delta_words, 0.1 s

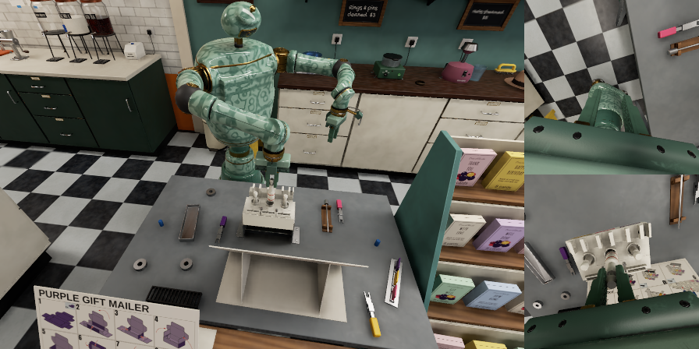R 38 602 646, -1 100 0, 99 1 -13, 15. L 326 621 976, -1 100 0, -61 0 -79, 34. Base. Camera 858, 0 66 76, 100 -1 0

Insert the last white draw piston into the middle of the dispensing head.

R down 6 tipaway 0 close 6 L right 0 B500500500
